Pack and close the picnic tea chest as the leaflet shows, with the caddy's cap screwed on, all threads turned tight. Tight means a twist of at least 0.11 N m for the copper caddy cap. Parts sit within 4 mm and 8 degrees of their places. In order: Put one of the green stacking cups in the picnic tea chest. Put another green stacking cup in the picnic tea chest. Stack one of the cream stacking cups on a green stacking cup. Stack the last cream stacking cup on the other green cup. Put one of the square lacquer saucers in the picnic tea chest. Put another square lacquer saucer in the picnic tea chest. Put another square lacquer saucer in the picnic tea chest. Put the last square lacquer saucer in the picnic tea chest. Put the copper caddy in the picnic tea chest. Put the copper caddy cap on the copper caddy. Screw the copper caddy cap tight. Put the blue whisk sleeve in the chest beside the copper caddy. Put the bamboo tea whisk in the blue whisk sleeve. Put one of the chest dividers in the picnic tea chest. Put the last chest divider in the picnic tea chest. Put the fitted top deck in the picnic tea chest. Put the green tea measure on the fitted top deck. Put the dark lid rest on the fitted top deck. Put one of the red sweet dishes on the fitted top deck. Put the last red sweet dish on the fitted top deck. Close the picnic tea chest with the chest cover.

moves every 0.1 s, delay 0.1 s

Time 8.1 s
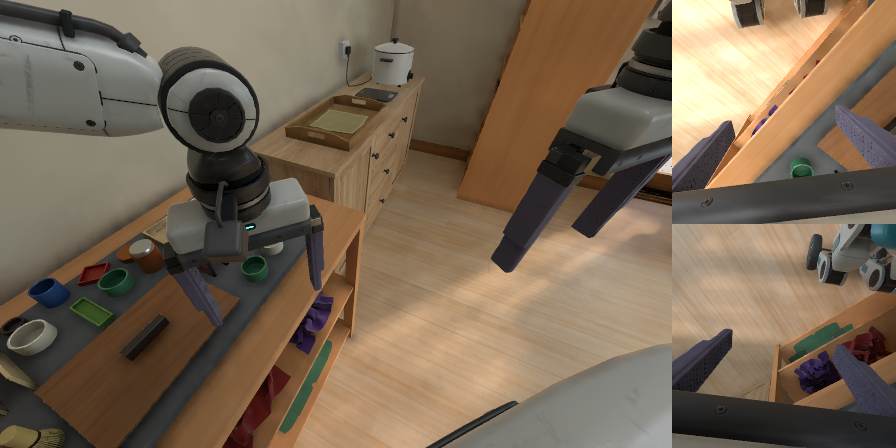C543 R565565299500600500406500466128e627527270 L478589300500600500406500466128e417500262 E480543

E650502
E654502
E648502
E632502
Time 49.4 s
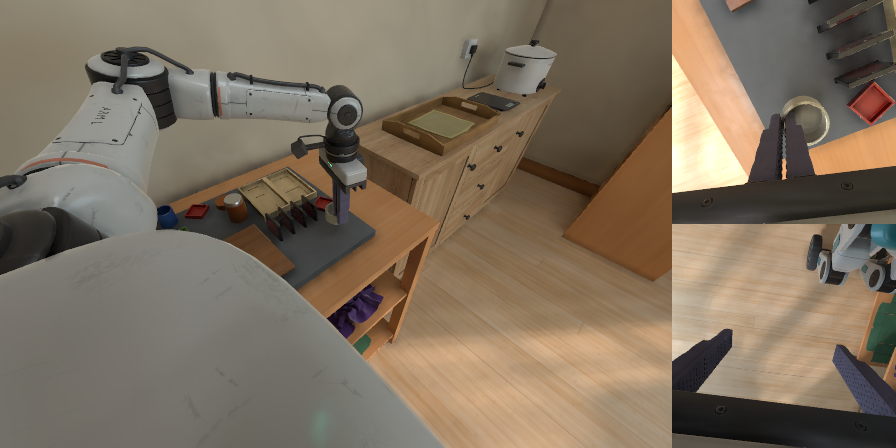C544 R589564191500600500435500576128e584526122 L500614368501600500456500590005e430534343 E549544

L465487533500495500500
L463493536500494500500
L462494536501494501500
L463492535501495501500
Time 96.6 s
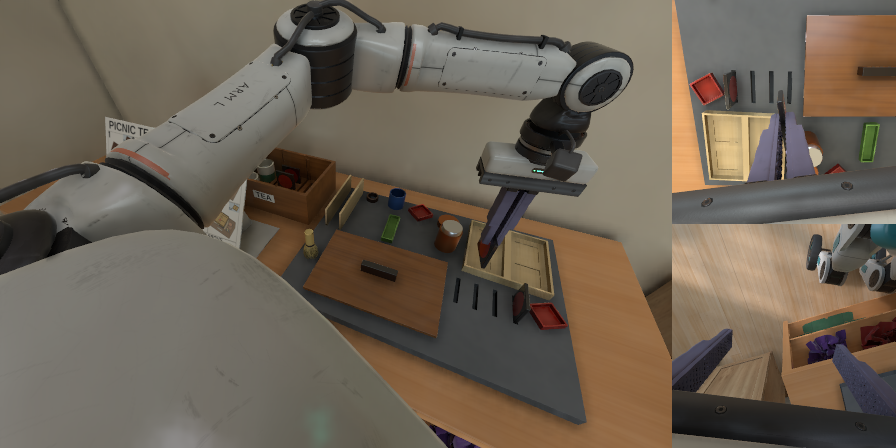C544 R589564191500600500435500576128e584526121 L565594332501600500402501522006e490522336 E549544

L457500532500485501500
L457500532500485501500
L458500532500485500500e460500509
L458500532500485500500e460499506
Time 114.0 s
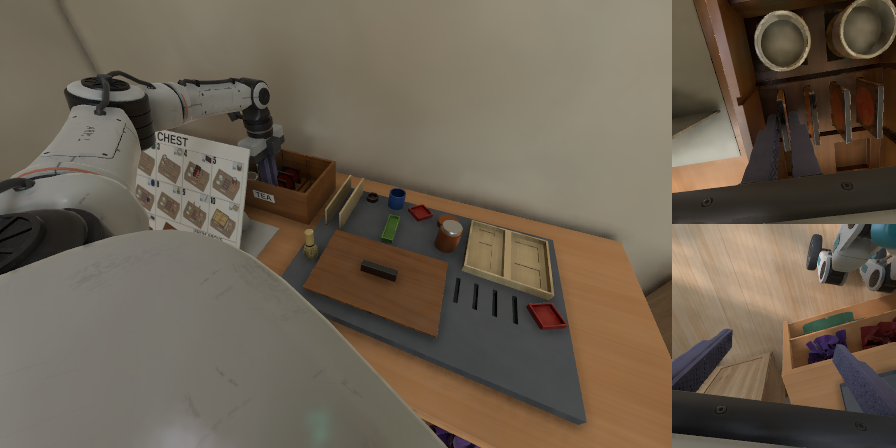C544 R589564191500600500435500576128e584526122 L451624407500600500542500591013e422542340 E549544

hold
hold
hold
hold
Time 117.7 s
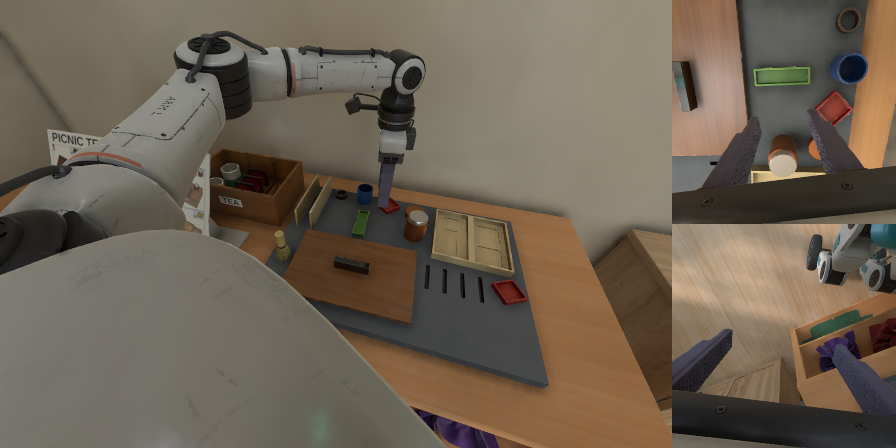C544 R589564190500600500435500576128e584527121 L526605376500600500515500599060e458532347 E549544

B500500459
R500500501 L498500501 B500500476
hold
R500500501 L498500501
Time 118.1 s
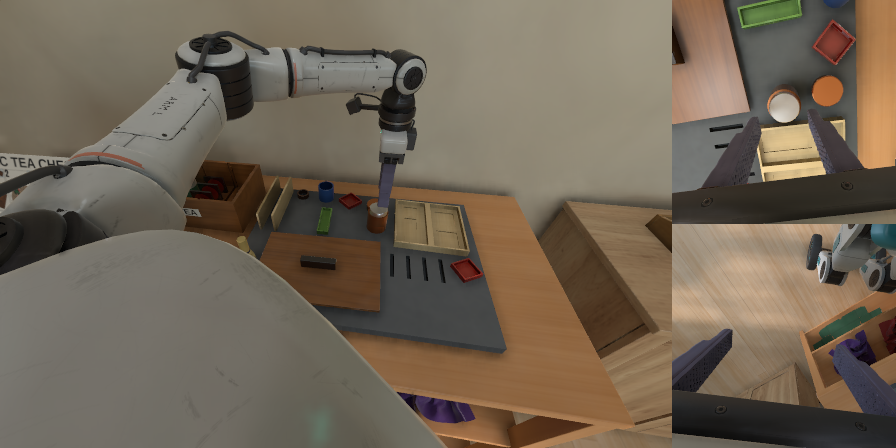C544 R589564190500600501435500576128e584527122 L526605377499600500515500599060e458532347 E549544

R500500501
hold
hold
L498508501
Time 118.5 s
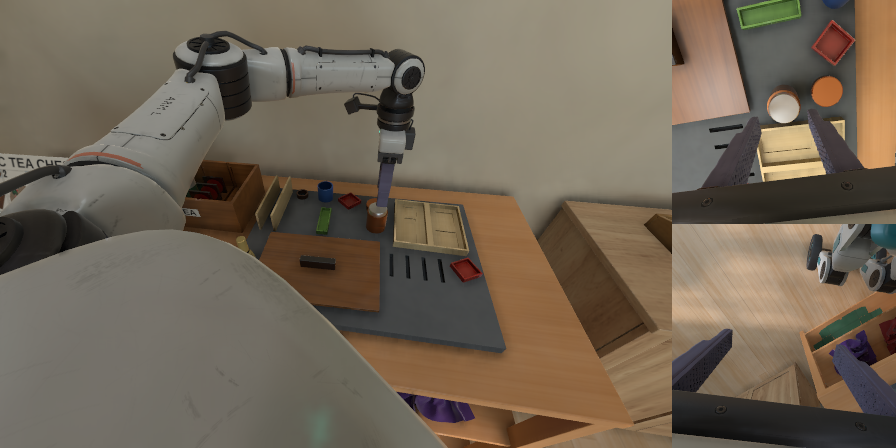C544 R589564191500600500435500576128e584526122 L526605377499600500515500599060e457532347 E549544

L496516501
L497521501500500499500
L499521501
L499518500
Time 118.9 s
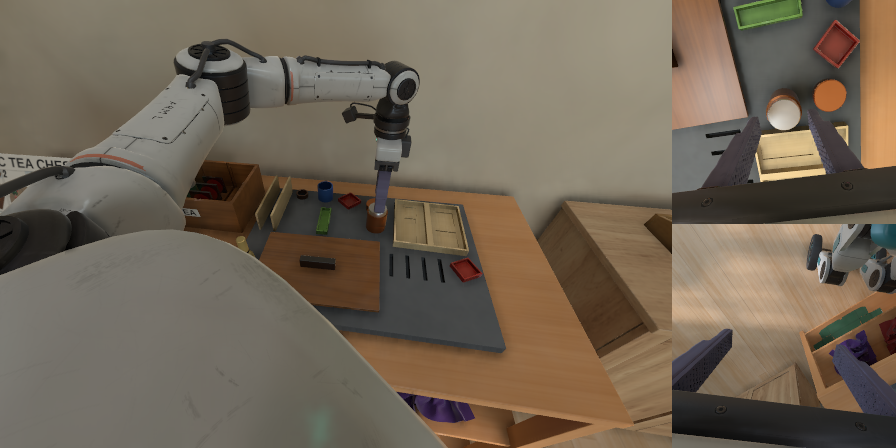C544 R589564191500600500435500576128e584526122 L525610377500600500515500599060e456534347 E549544

L500513500
L500506500
hold
L500500500500499500460
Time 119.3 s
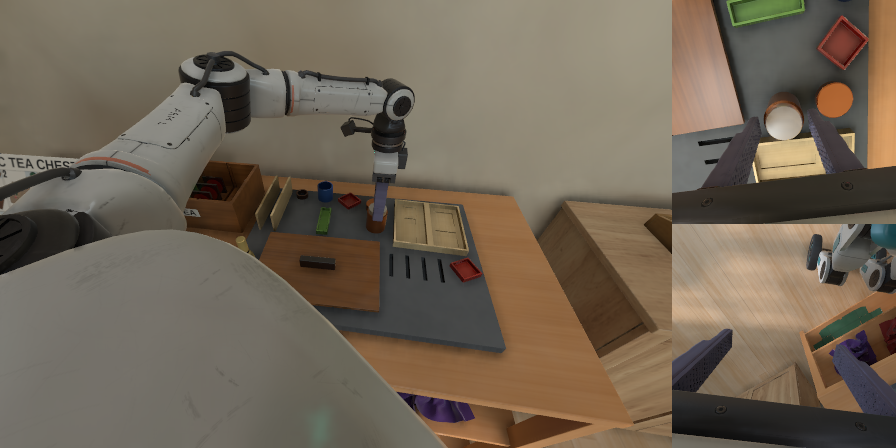C544 R589564191500600500435500576128e584526122 L524616377500600500515500599060e456537347 E549544

L500500500500499500460
L500500500500500500460
hold
L500500500500500500460
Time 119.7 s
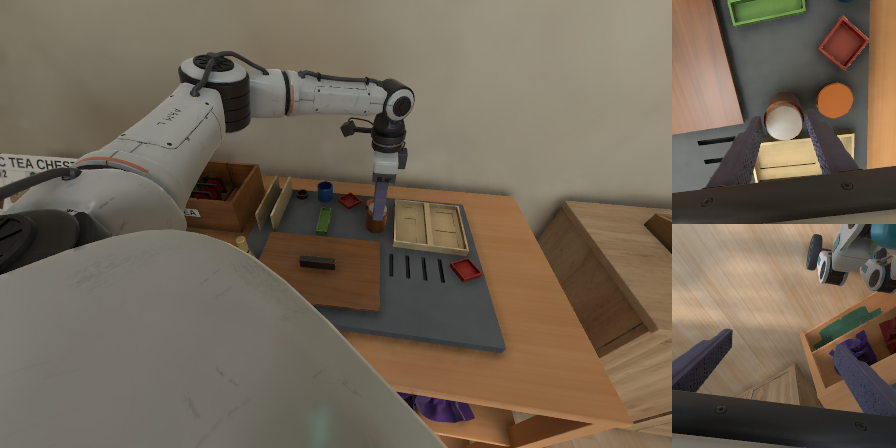C544 R589564191500600500435500576128e584526122 L524616377500600500514500599046e456537347 E549544

L500500500500500500490
L500500500500500500490
L500500500500500500490
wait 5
L500490500
L500479500
L499467500e498485499
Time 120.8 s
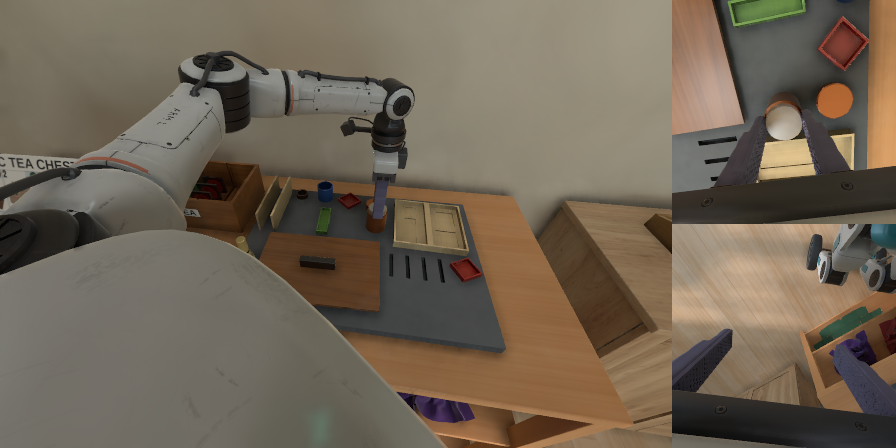C544 R589564191500600500435500576128e584526121 L524615377500600500514500599045e456536347 E549544

L496459501
L484458506
L470463511
L460472514
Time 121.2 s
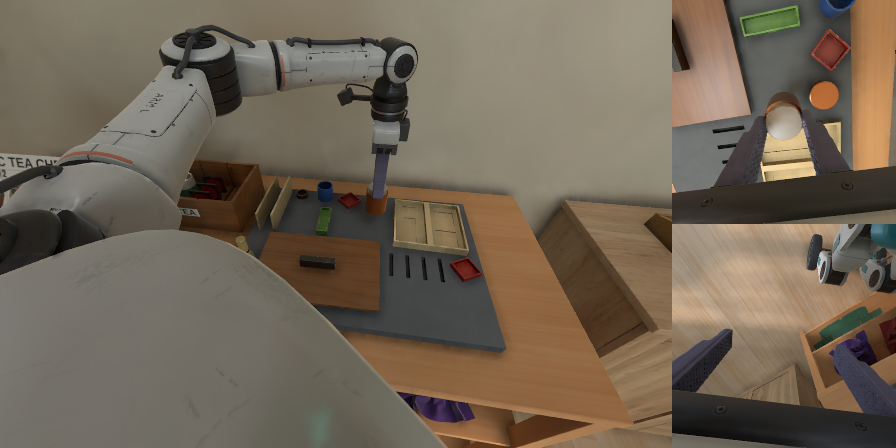C544 R589564191500600500435500576128e584526122 L521598378500600500514500599045e452530347 E549544

L454481516
L451490517
L451495518e469502494
L450498517e471502493
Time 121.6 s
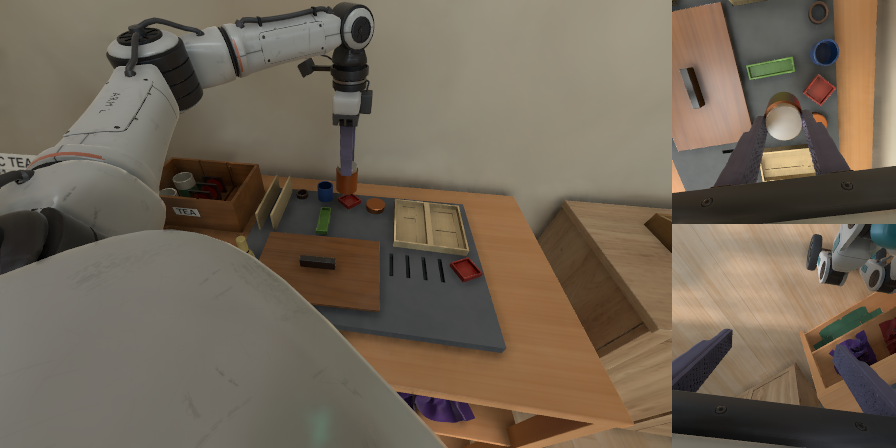C544 R589564191500600500435500576128e584526122 L502589385501600500514500599045e438530345 E549544

L450499518
L449500518
L450500518
L450500518
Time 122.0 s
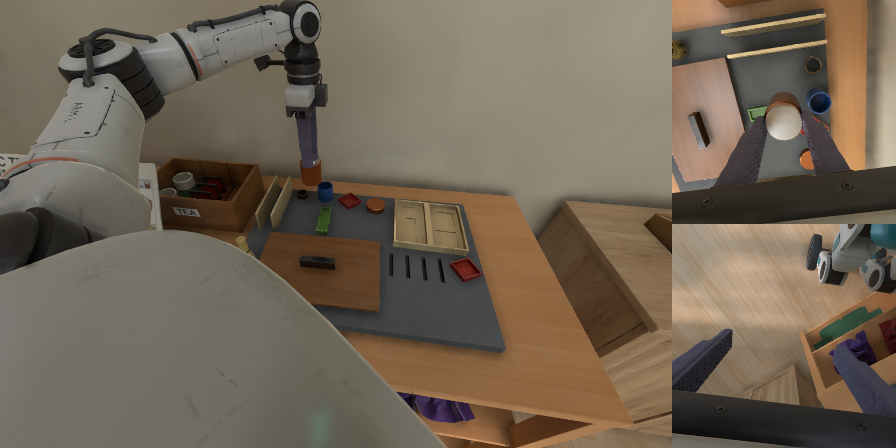C544 R589564191500600500435500576128e584526121 L480589393501600500515500599045e426532341 E549544

L450500517
L450499517
L450499518
L450501518500501501500
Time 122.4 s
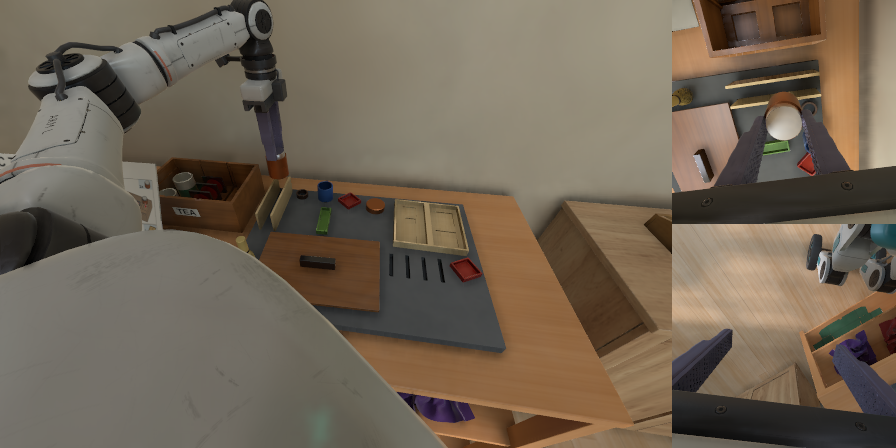C544 R589564191500600500435500576128e584526121 L457589401501600500514500599045e418535338 E549544

L451502518
L455503516
L460505514
L470507511
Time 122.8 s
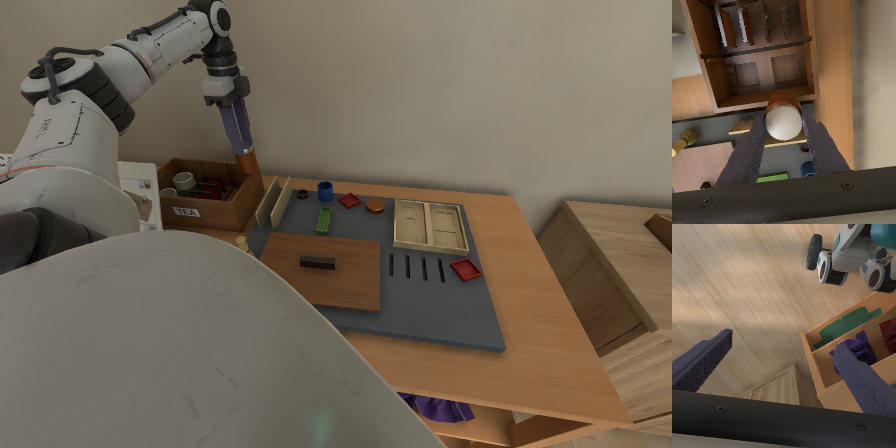C544 R589564191500600500435500576128e584526121 L436590408501600499515501599045e417536337 E549544

L480507508
L490504505
L497501502
hold
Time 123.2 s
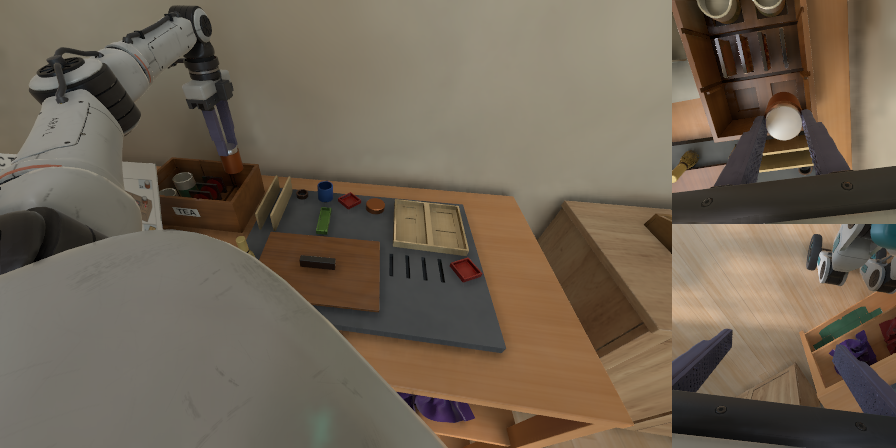C544 R589564191500600500435500576128e584526121 L426593412500600499515500599045e418536338 E549544

hold
L501508500500499500500
L501518500
L500526499
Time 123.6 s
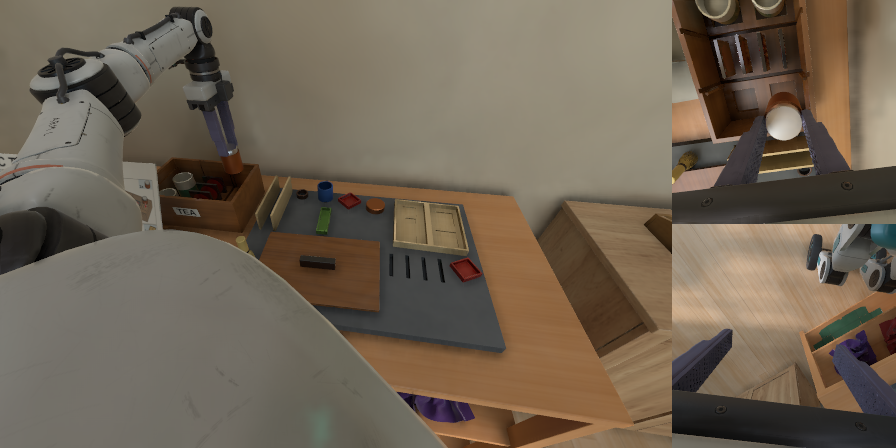C544 R589564191500600500435500576128e584526122 L426594412500600500515500599045e418536338 E549544

L500531499e495505497
L500532500e498504498
L501531500e500505499
L500526500e501505500
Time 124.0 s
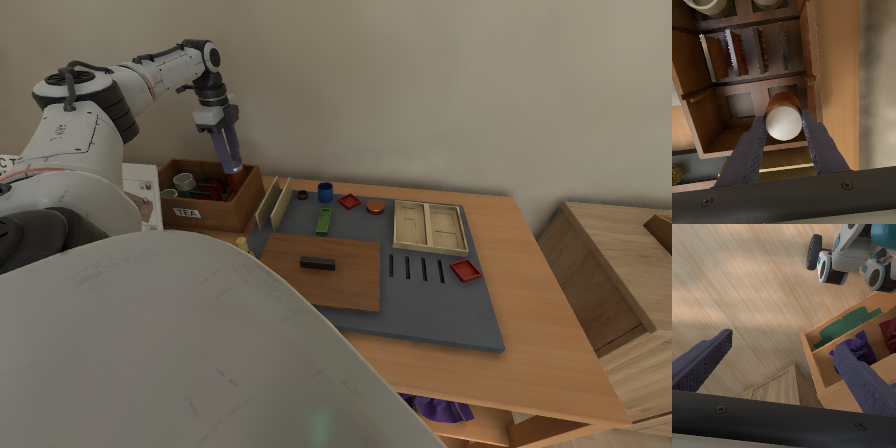C544 R589565191500600500435500576128e584527122 L426608412500600500515500599045e417539338 E549544

L500519500e500504500
L500513500e500503500
L500509500e500502500
L500507501e500501500
